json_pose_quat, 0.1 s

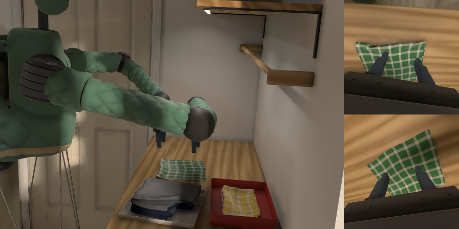R 730 152 926, 6 7 -100, -45 -89 -9, 62. L 577 236 927, 5 7 -100, 45 89 9, 62. Base. Camera 251 -1641 1529, 19 95 -23, 98 -18 5
{"right": {"position": [0.730, 0.152, 0.926], "rotation": [0.040, -0.971, 0.234, -0.020], "gripper": 0.062}, "left": {"position": [0.577, 0.236, 0.927], "rotation": [0.017, 0.234, 0.971, 0.041], "gripper": 0.062}, "base": [0.000, 0.000, 0.000]}

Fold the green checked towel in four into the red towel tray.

{"right": {"position": [0.743, 0.160, 0.920], "rotation": [0.019, -0.985, 0.170, -0.011], "gripper": 0.066}, "left": {"position": [0.583, 0.221, 0.921], "rotation": [0.010, 0.173, 0.985, 0.019], "gripper": 0.066}}
